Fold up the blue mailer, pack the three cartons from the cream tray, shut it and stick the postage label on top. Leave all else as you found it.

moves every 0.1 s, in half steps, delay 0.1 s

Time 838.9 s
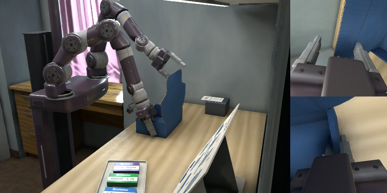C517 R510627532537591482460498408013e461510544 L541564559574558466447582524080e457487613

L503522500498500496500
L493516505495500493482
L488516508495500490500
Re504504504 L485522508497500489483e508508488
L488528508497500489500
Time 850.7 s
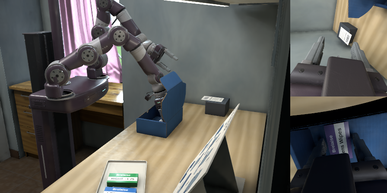C517 R529626566528595488459501409065e469517562 L537562607576555465450584523065e446479635

R499498499
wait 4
R497498497
hold
hold
R499478499
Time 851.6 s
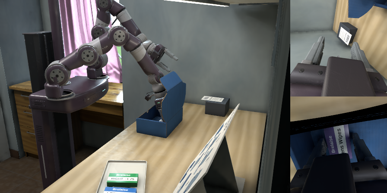C517 R529626566528595488459501409065e469517562 L537562607576555465450584523065e446479635

R496454499
R490432502
R485418505
R483412506
R480420498500500500503
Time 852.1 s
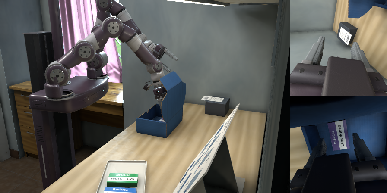C517 R526607567529595488459501409065e460505561 L537562607576555465450584523065e446479635

R471452457494496492500
R459484417491492483500
R456498411492490485500 L497498497
R461498421492490488500
R467498429494492489500
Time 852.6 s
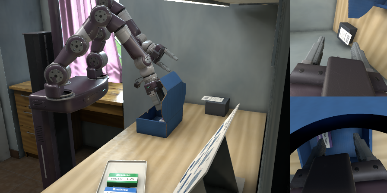C517 R518601548541590485466500406068e451495552 L537562607576555465450584523065e447479635

R469500436494494492500
R472500439495494493500e489492468
R473500440495494493500e490490469
R472500436494494495500e490492466
R471500428493494493500e488496462
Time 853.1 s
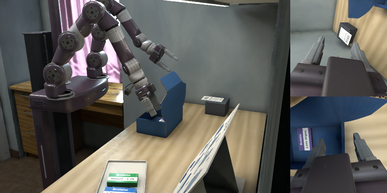C517 R511601531548586484472499404068e447492543 L537562607576555465450584522065e447478635

R469500421494492495500e488498457
R466502412496492496500e486500447
R463502398496490496500e483504438
R463502393494490497500e480506433
R463502393496492502500
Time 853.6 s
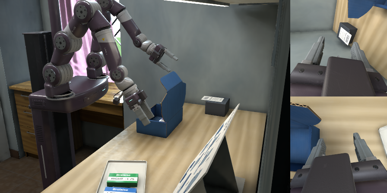C517 R502602505553583486480496402068e442492527 L537562607576555465450584523065e447479635

R464502391497492503500
R462504390497492506500
R462506390499492510500
R464508391501492511500
R461512391502492513500
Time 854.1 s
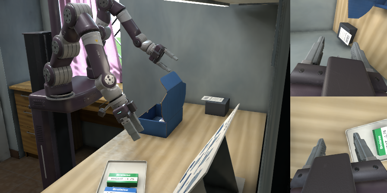C517 R493604476549587491489496401068e437496509 L537562607576555465450584523065e447479635

R458514394503494514500
R457516396504494517500
R456518400504494520500
R461518415505496518500
R470514438503496514500
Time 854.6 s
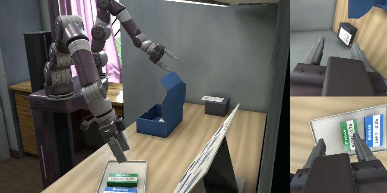C517 R481610448534594499495501400068e433508492 L537562606576555465450584523065e447479635

R483506465500498508500
hold
hold
hold
hold
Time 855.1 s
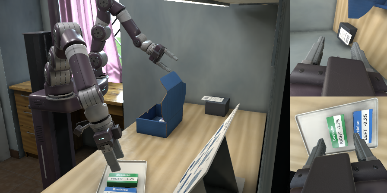C517 R479611443531595499496501400068e433511490 L537562607576555465450584523065e447479635

hold
R500498503
R503498506
hold
hold
hold
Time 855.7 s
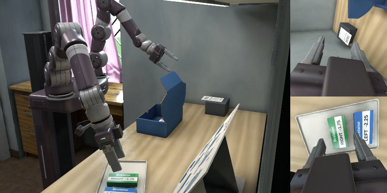C517 R480611444531595499496501400068e434511490 L537562606576555465450584523065e447479635

R500520503500500500497
R502544504
R503554503
R503554503
R503544503
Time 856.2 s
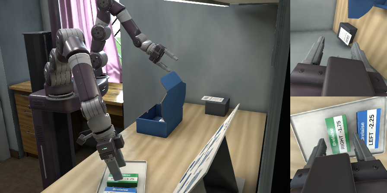C517 R480622444530595500496501400065e436518486 L537562606576555465450584523065e447479635

R503530503
R500514503
hold
hold
R499496501500500500479
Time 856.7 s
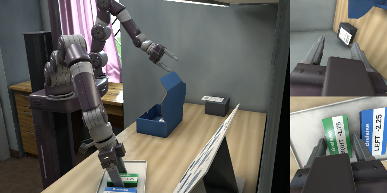C517 R481627444531595500496501400065e437522485 L537562606576555465450584523065e447479635

hold
hold
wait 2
R499498501499500499490
R499496501
R499486501
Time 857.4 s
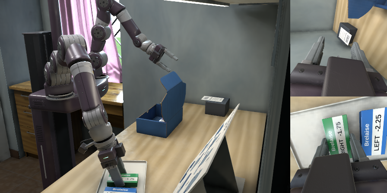C517 R481627444531595499496501400050e437521485 L537562606576555465450584523065e447479635

R499472501
R500448503
R500434503
R497454503
R497484503
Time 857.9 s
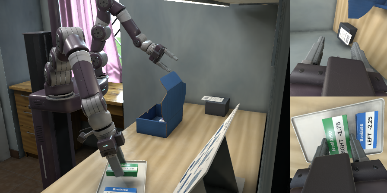C517 R481615444531595499496500400050e435514489 L537562607576555465450584523065e447479635

hold
hold
R498478517501500499500
R499460537501502496500
R497460565501504493500
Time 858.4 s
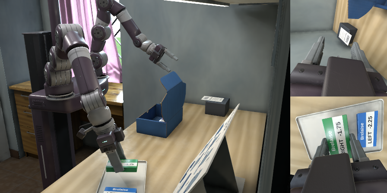C517 R481611447533595499495501400050e434510492 L537562606576555465450584523065e447479635

R497468589501506490500
R499472599502508489500
R498478603504508490500
R496480602504506490500
R496480602504506487500
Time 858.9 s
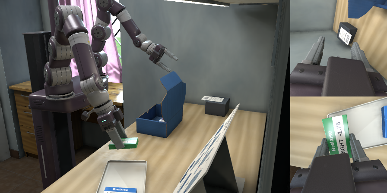C517 R480604473542591497488503401050e431495506 L537562607576555465450584523065e447479635

R496480602504506487500
R498480601504506490500
R506482600503508494500
R517486600501510496500
R530492595501510501500
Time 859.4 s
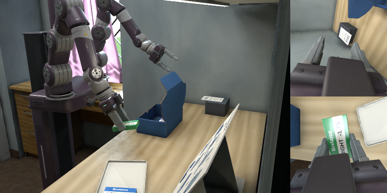C517 R481599501549587494480505402050e429487524 L537562607576555465450584523065e447479635

R541496589503510506500
R551498584503510508500
R556498581503510511500
R548498569502510510500
R541500556502508507500
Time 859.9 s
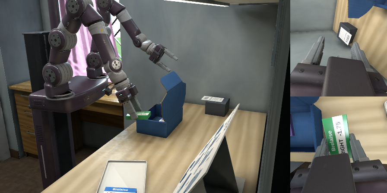C517 R494599523539591490469503405050e436486537 L537562607576555465450584523065e447479635

R538498553503508506500
R541498562503508508500
R550502573503510511500
R557518574502510510500
R560536568502508507500
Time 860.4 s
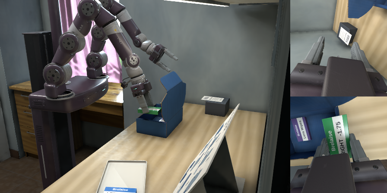C517 R507601540530595488460501408050e447491547 L537562607576555465450584523065e447479635

R555556550500504503500
R547574532
R532584518
R517586511
R507562504
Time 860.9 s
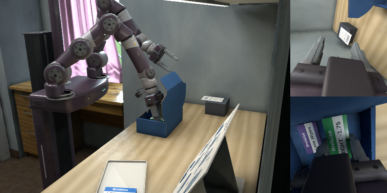C517 R518622550527595487458500409050e464508553 L537562607576555465450584523065e447478635

R501532499501500499511
R499512499
hold
hold
hold
hold
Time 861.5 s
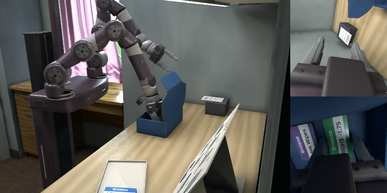C517 R518626550528595488458501409061e466511553 L537562607576555465450584523065e447479635

hold
hold
R496498496
hold
R496498499
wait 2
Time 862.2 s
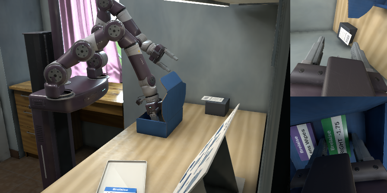C517 R518626549528595488458501409061e466511553 L537562607576555465450584523065e447479635

R497478500
R496452499
R489420503
R480400501500500500506
R467410480501496501500
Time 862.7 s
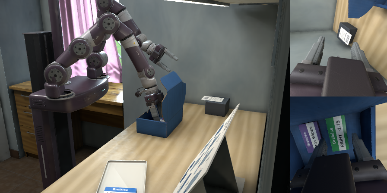C517 R516610550529595488458501409065e457500552 L537562607576555465450584523065e447478635

R457434452503494503500
R448466423505492507500
R445492403505490510500
R446502396505488510500
R450500392503488508500
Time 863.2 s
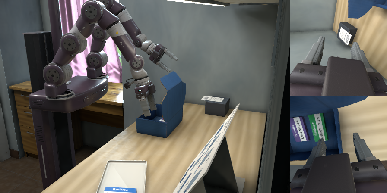C517 R503601528524597494467503406067e446491539 L537562607576555465450584523065e447479635

R455498389502488504500
R462496387500490497500
R468498384497490492500
R472502382495490490500
R475504379494492489500
